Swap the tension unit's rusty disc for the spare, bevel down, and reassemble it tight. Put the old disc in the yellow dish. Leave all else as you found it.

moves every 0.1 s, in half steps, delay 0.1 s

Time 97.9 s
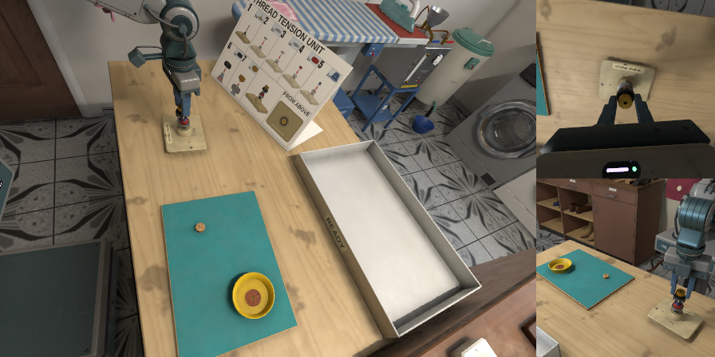C553 R472625383500600500443500582032e397538344

R500500500500414500500
R502500500500382500500
R502498500500376500500
R500498500500374500500
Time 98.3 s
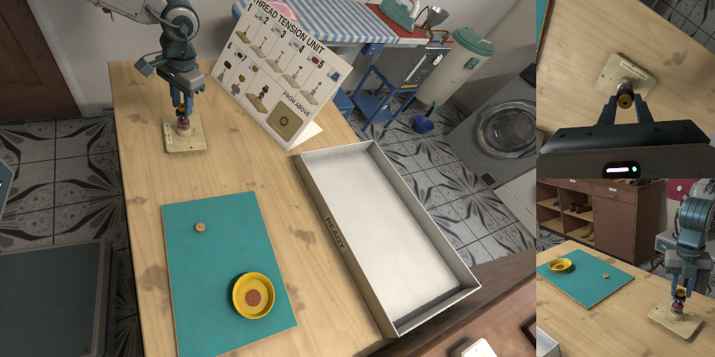C553 R472625383500600500407500537032e401536339

R500498498498374500500
R500500498498374500500
R500500500500374500500
R500500500500374500500
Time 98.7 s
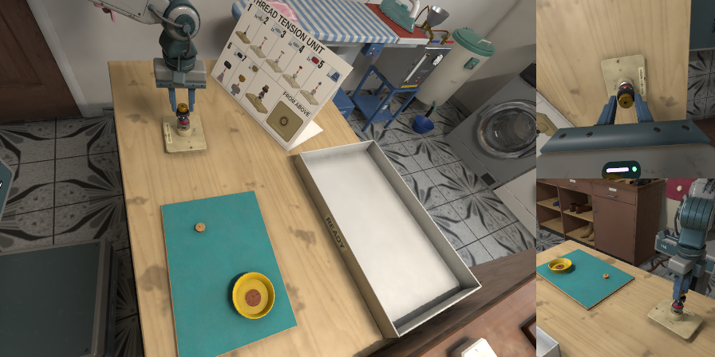C553 R472625383500600499412500452032e405534334

R500498498500374500500
R500498500498374500500
R500498500498376502500
R500500500500376502500
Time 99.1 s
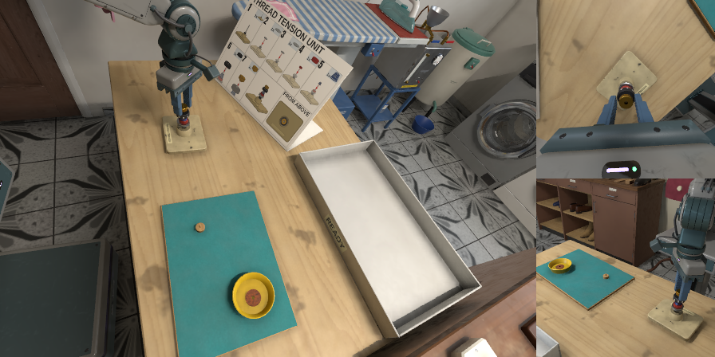C553 R472625383500600500491500400032e409533329

R500500498500374502500
R500500498500374500500
R500500500498374500500
R500500500498374500500
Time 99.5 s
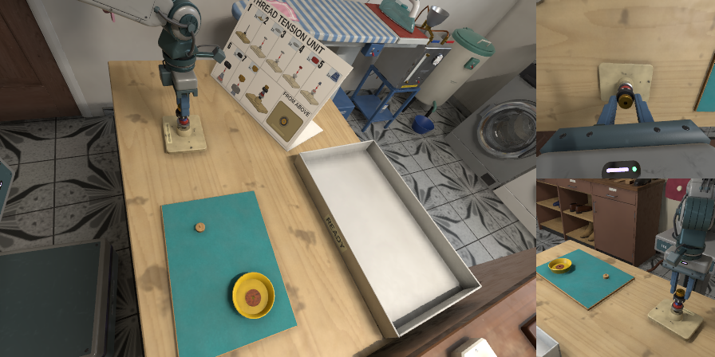C553 R472625383500600500562500422032e413533325

R500500500500374500500
R498500500500374502500
R500500500498374502500
R500500500498374500500
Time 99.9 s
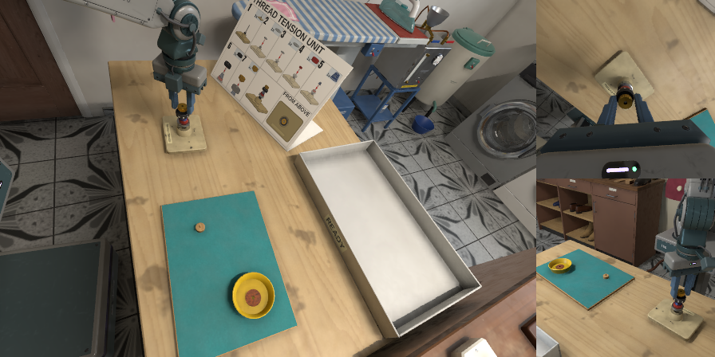C553 R472625383500600500600500498032e418534320

R500500500500376500500
R500500500500376500500
R500500500498374500500
R500500500498374500500
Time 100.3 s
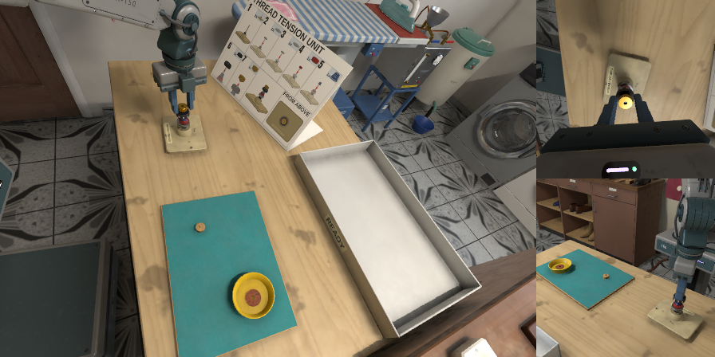C553 R472625383500600500566500575032e423535315

R498500500498374502500
R500500498498374502500
R500500500500374502500
R500500500500376502500
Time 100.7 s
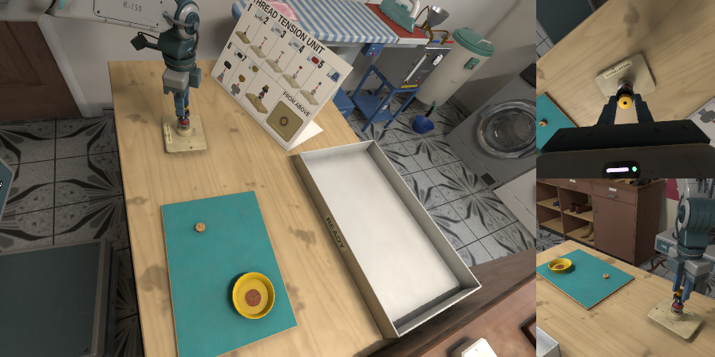C553 R472625383500600500485500599032e428538311

R500500500500378502500
R500500500500414500500
R500500500500460500500
R500500500
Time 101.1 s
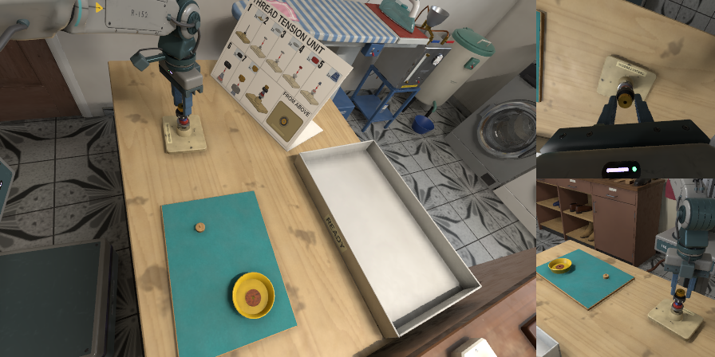C553 R472625383500600500425500566032e431541308

hold
hold
R500498500500500500482
hold
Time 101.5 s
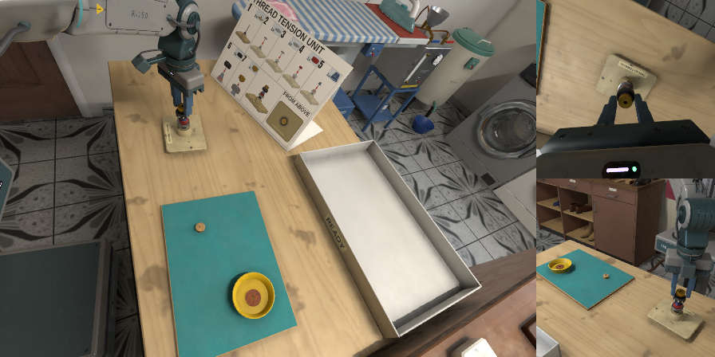C553 R472625383500600500424500565032e431541308

hold
hold
R500500500500518500500
R500500500500564500500
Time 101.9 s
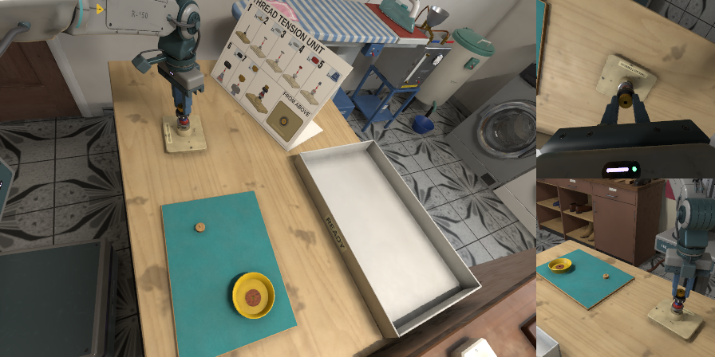C553 R472625383500600500426500568024e431540308

R500500500500604498500
R500500500500622498500
R500500500502624498500
R500500500502626498500
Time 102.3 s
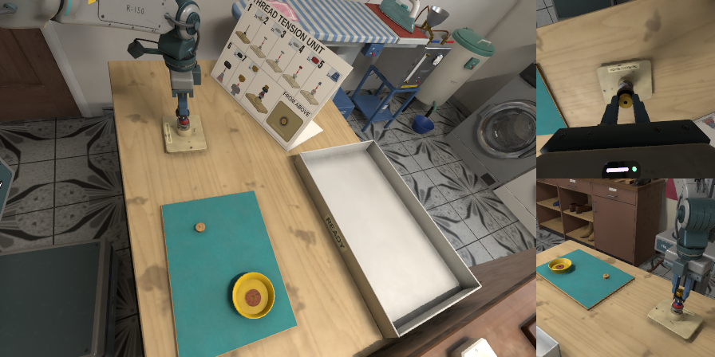C553 R472625383500600500495500600024e426537312

R500500500502626498500
R500500500502626498500
R500500502502626498500
R500498502502626498500
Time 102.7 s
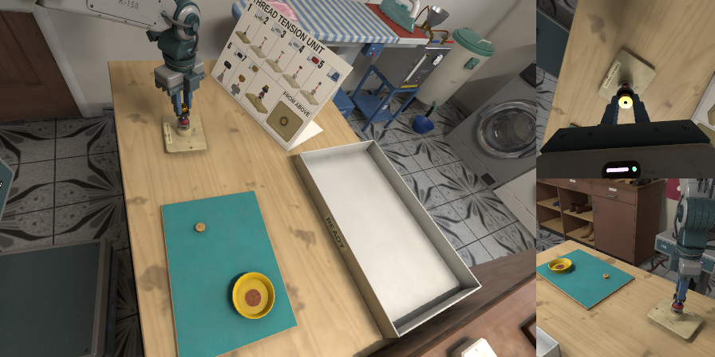C553 R472625383500600500573500568024e421535317

R500498502502626498500
R500498502502626498500
R500498502500626498500
R502498502500626498500
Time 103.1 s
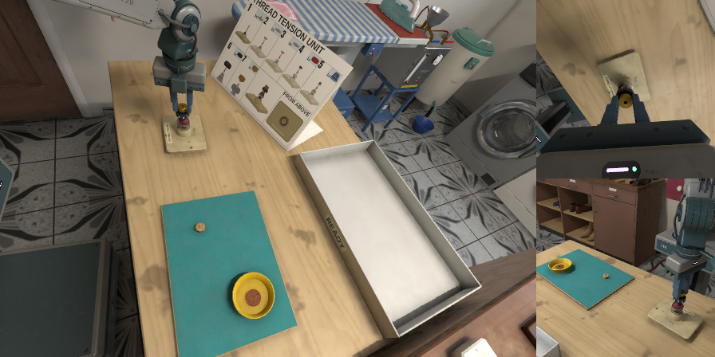C553 R472625383499600500599501487024e417534321

R502498502500626498500
R502498502500626498500
R502498502500624498500
R502498502500624498500
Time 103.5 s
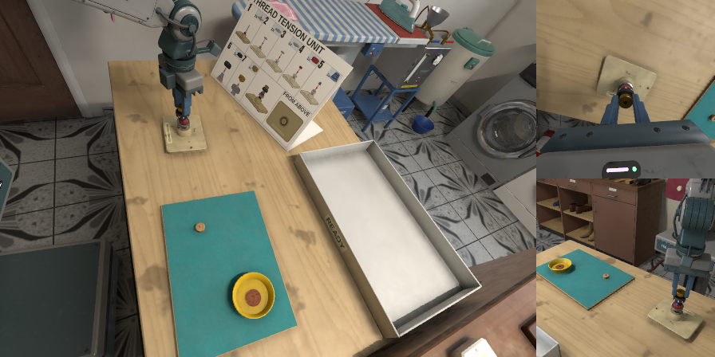C553 R471625383499600500554500416024e413533326

R502498502500626498500
R502498502500626498500
R502498500500626498500
R502500500500626498500
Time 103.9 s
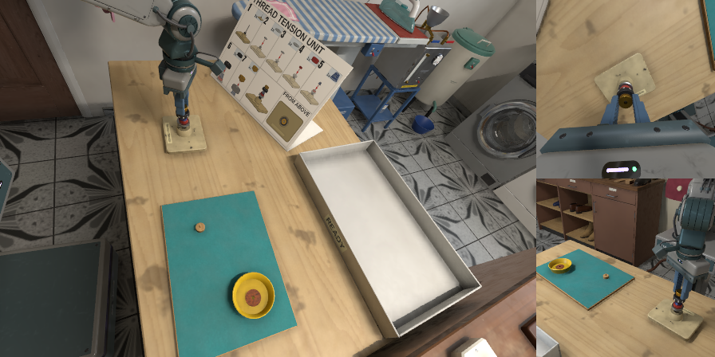C553 R471625383499600500471499404024e409533330

R502500500500626498500
R502500500500626498500
R502500500500626498500
R502500500500626498500
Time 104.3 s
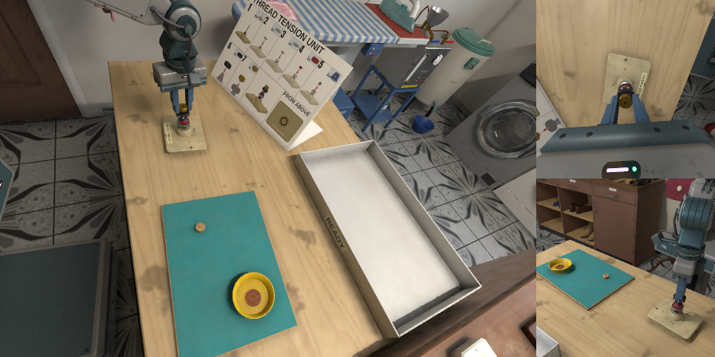C553 R472625383499600500404499471024e404534335

R500500500500626498500
R500500500500626498500
R500500500500626498500
R500500500500624500500
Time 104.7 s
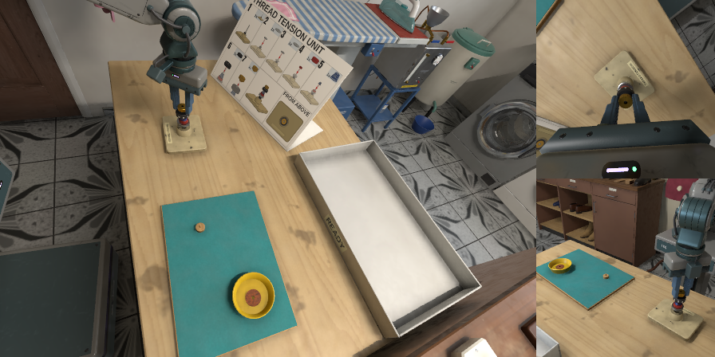C553 R472625383499600500411499546024e400536340

R500500500500606500500
R500500502500562500500
R500500502500524500500
hold
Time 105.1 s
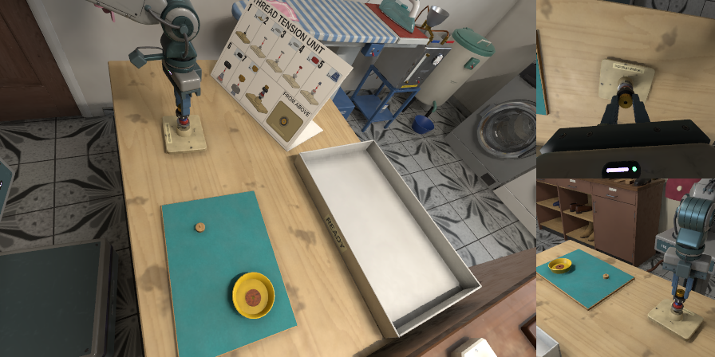C553 R472625383500600500444500583024e398537343

hold
R500500500500498500510
R500500500500498500507
hold
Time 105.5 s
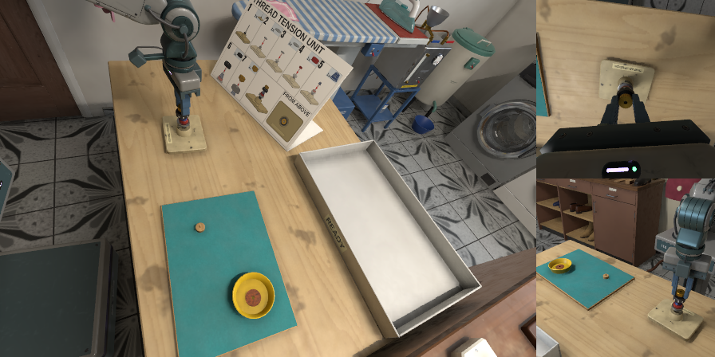C553 R472625383500600500444500583034e398537343

hold
R500500500500496500500
R500500500500460500500
R500498500498414500500
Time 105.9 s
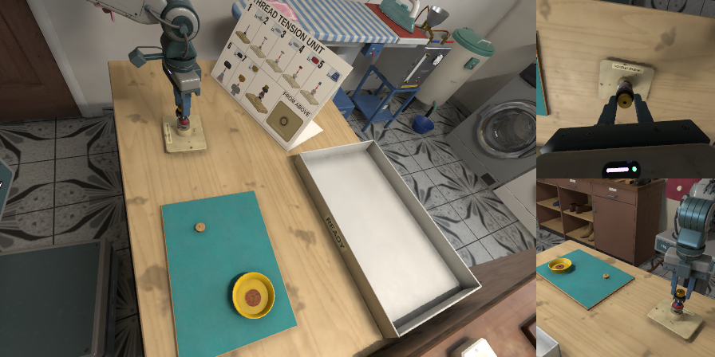C553 R471625384500600500437500577031e398537343

R500498498500382500500
R500498500500374500500
R500500498500374500500
R500500500500374500500
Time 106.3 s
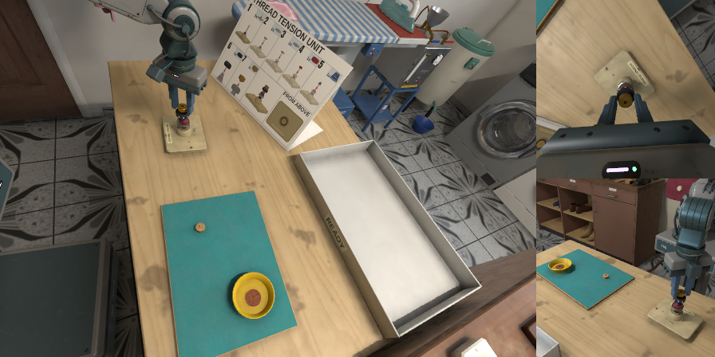C553 R472625383500600500400500505031e402535338

R500500500500374500500
R500498500500374500500
R500500500500376500500
R500500498500376500500
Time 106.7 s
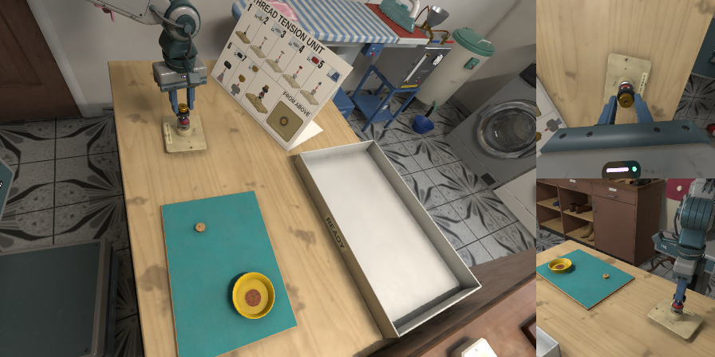C553 R472625383500600500432500426031e406534332

R500500498498374500500
R500498500498374500500
R500498500500374500500
R500498498500374500500
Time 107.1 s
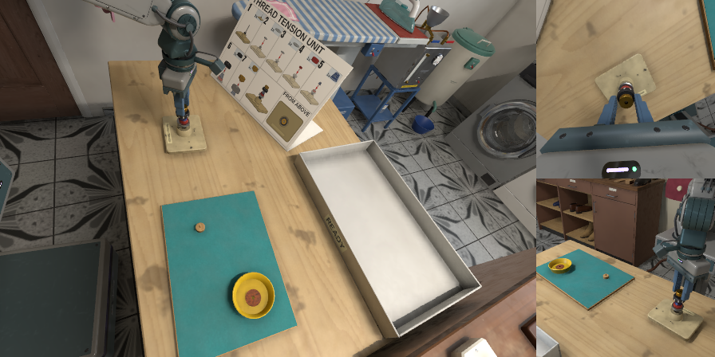C553 R472625383500600500513500401031e410533328

R500500498498374500500
R500500500498374500500
R500502500498376502500
R500500500498376502500
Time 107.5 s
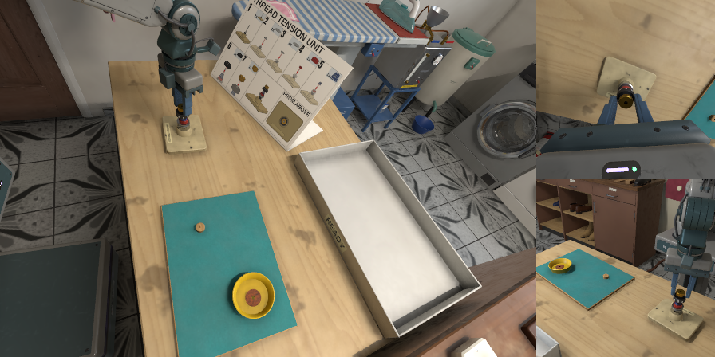C553 R472625383500600500584500446031e415533323

R500500500498374500500
R500498500500374500500
R500500498500374502500
R500500500498374502500
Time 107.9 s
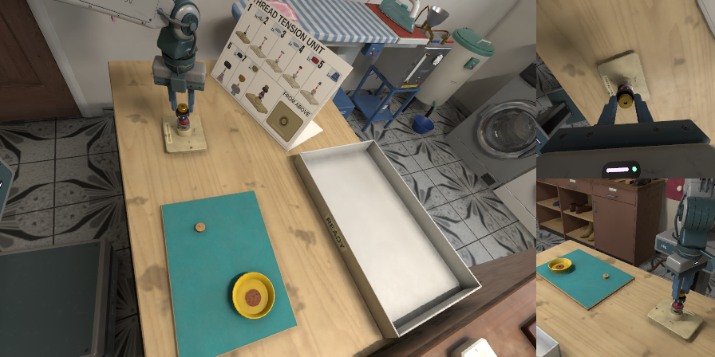C553 R472625383500600500595500530031e419534318

R500500500498374500500
R500498500500374500500
R500500498500376502500
R500502500498376502500
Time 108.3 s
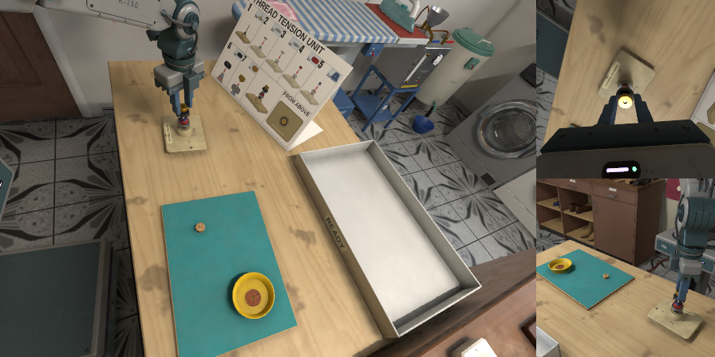C553 R472625383500600500539500592031e424536314

R500502500498374500500
R500498500500374500500
R500500498500374502500
R500500500498378502500
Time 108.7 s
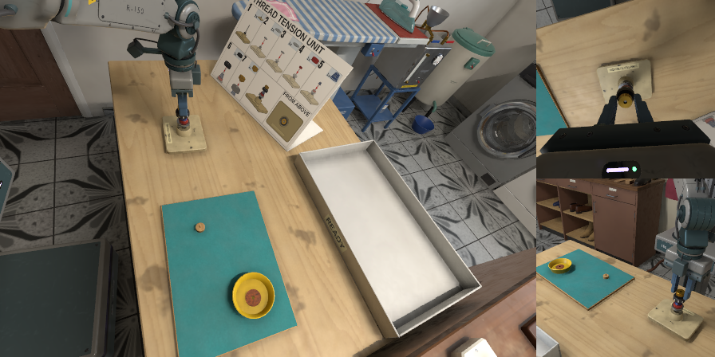C553 R472625383500600500454500589031e429539310

R498500502500414500500
R498500500500460500500
hold
R500500500
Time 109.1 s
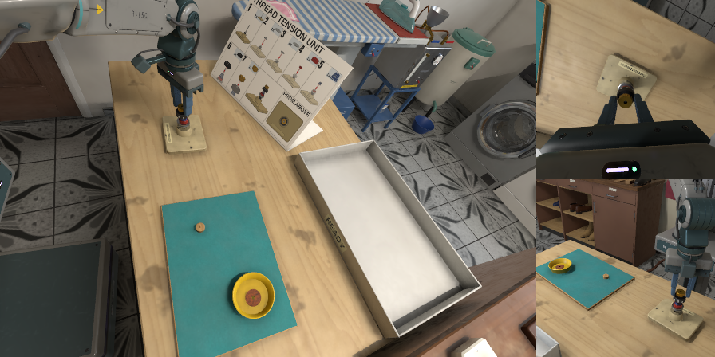C553 R472625383500600500424500565031e432541308

hold
R500498500500500500482
hold
hold
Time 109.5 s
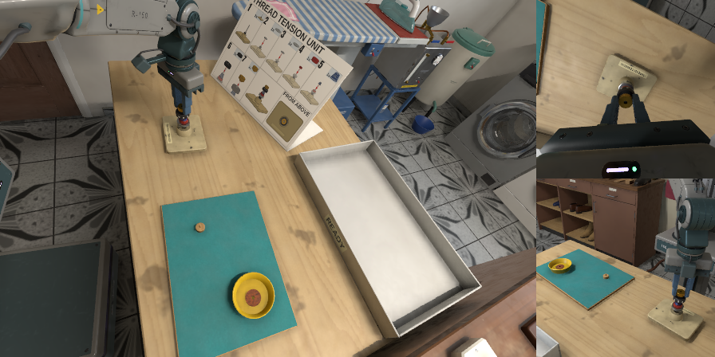C553 R472625383500600500424500565024e431541308

hold
R500500500500518500500
R500500500502564500500
R500500500502604498500
R500500500502622498500
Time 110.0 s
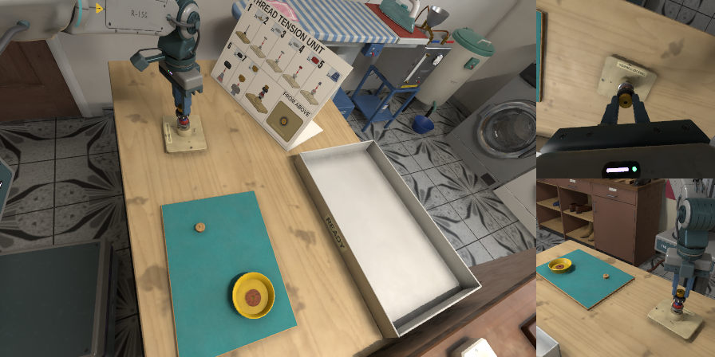C553 R472625383500600500444500583024e429539310

R500500500500626498500
R500500500500626500500
R500500500502626498500
R500500500502626498500
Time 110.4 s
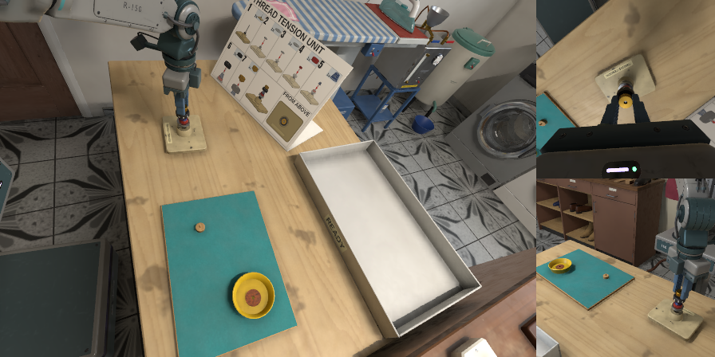C553 R472625383500600500527500596024e424536314

R500500500502626498500
R500500500502626500500
R500500500502626498500
R500500500500626498500
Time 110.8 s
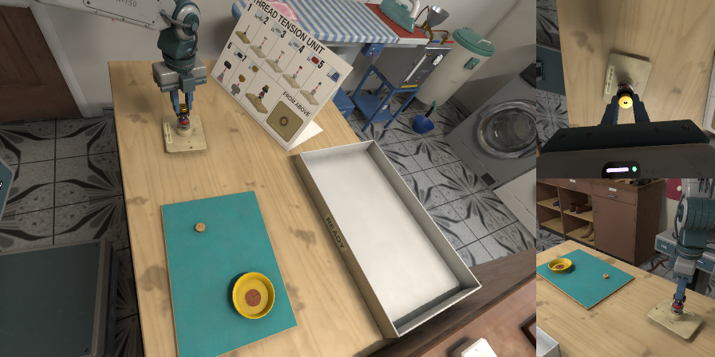C553 R472625383500600500591500541024e419534319

R500500500500626498500
R500500500500624498500
R500500500502624498500
R502500500502626498500
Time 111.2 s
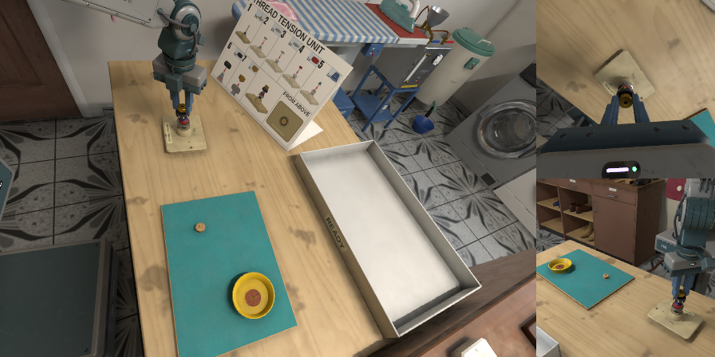C553 R472625383499600500590500457024e415533323

R500500500500626498500
R500500500500626500500
R500500500500626500500
R500500502500626500500
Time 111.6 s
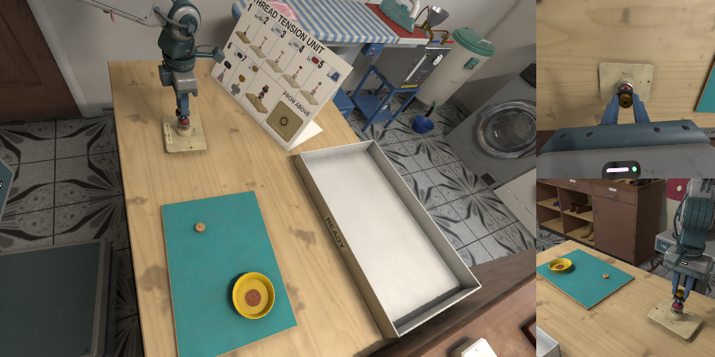C553 R472625383500600500525500403024e411533328

R500500502500626498500
R500500502500626498500
R500500502502626498500
R500500502502626500500
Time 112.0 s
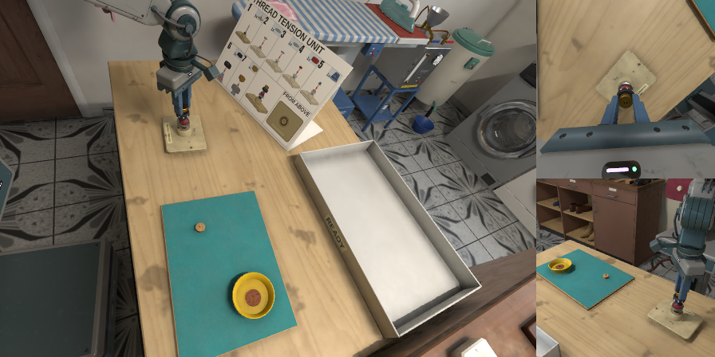C553 R472625383500600499441499419024e406534332

R500500502502626500500
R502500502502624498500
R502500502500624498500
R502500502500626498500e474512531
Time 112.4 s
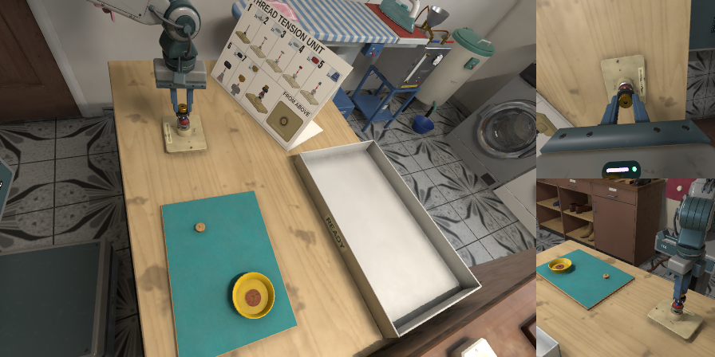C553 R472625383499600500400499493024e403535337

R502500502500626498500
R502500502500626498500
R502500502502608498500
R502500502500564498500
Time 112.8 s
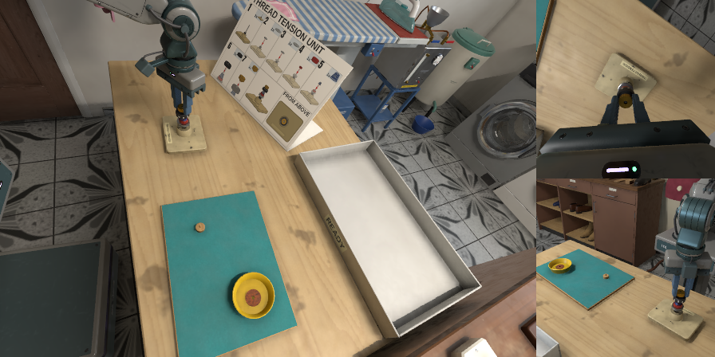C553 R472625383499600500430500571024e398537343

hold
R500500502500502500500
hold
R500500500500500500500
hold
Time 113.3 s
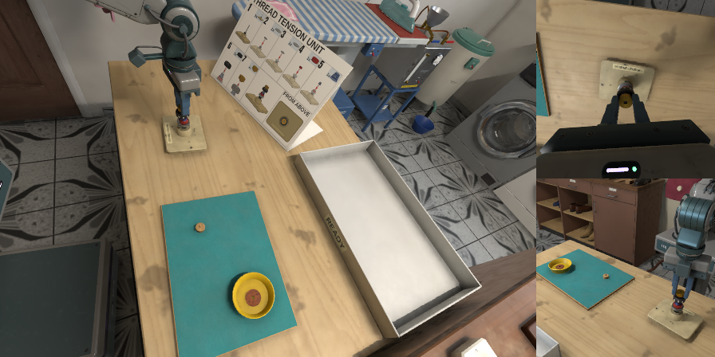C553 R472625383500600500444500583024e398538344

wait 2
R500500500500498500510
R500500500500500500508
R500500500500500500500
R500500500500468500500
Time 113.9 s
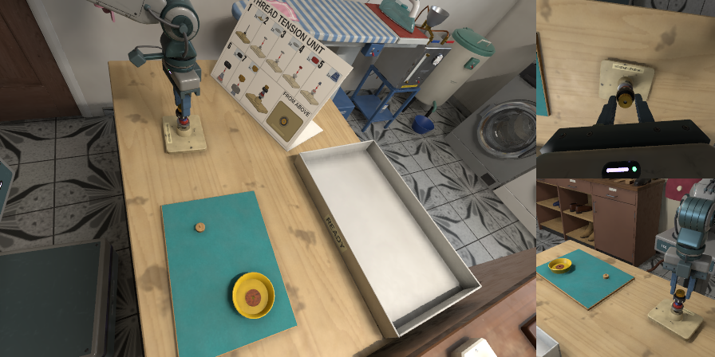C553 R472625383500600500444500583032e398538343

R500500500500420500500
R502500500500386500500
R502498498500376500500
R500498500500374500500
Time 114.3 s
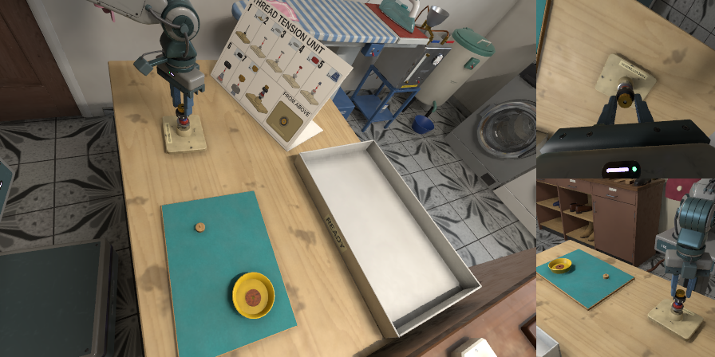C553 R472625383500600500409500541032e401536339

R498498498500374500500
R500500500500374500500
R500500500500374500500
R500500500500374500500
